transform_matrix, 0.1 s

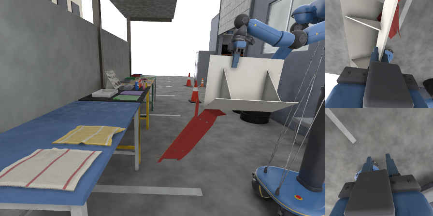R 444 -585 1026, 14 -15 -98, -47 -88 6, 40. L 740 223 1222, 5 0 -100, 2 -100 0, 7. Base. Camera 1159 1199 1232, -3 -97 -26, -100 2 3
right matrix: 0.869 -0.475 0.141 0.444 -0.456 -0.878 -0.146 -0.585 0.193 0.062 -0.979 1.026; gripper: 0.040
left matrix: 0.998 0.023 0.053 0.740 0.023 -1.000 0.001 0.223 0.053 0.000 -0.999 1.222; gripper: 0.007
base: 0.000 0.000 0.000

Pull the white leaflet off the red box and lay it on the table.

right matrix: 0.869 -0.475 0.141 0.444 -0.456 -0.878 -0.146 -0.585 0.193 0.062 -0.979 1.027
left matrix: 0.998 0.023 0.053 0.739 0.023 -1.000 0.002 0.224 0.053 0.000 -0.999 1.223; gripper: 0.000
